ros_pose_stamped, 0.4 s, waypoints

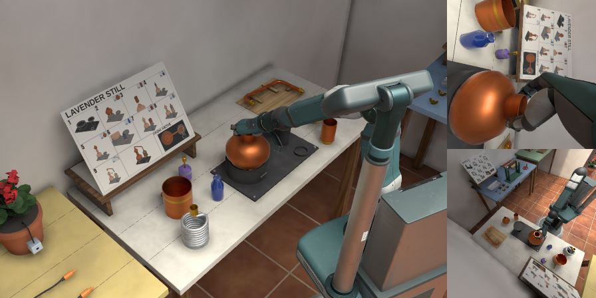R 557 151 187, 55 -32 -77, 52 86 1, 49, tips 15 12 125, 21 77 125, 4 76 126. Base. Camera -605 764 1264, 69 -31 -66, -41 -91 0
pose: {position: {x: 0.5565, y: 0.1513, z: 0.1872}, orientation: {x: 0.253, y: 0.907, z: -0.088, w: 0.326}}
gripper: {position: 0.0492}
thumb: {thumb_x: 0.0154, thumb_y: 0.0121, thumb_z: 0.1247}
index: {index_x: 0.0212, index_y: 0.0766, index_z: 0.1255}
middle: {middle_x: 0.0042, middle_y: 0.0760, middle_z: 0.1255}
base: {forward: 0.0000, left: 0.0000, turn_left: 0.000}

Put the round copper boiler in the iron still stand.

pose: {position: {x: 0.5565, y: 0.1519, z: 0.1846}, orientation: {x: 0.254, y: 0.906, z: -0.089, w: 0.327}}
gripper: {position: 0.0511}
thumb: {thumb_x: 0.0145, thumb_y: 0.0100, thumb_z: 0.1246}
index: {index_x: 0.0214, index_y: 0.0787, index_z: 0.1255}
middle: {middle_x: 0.0041, middle_y: 0.0784, middle_z: 0.1255}
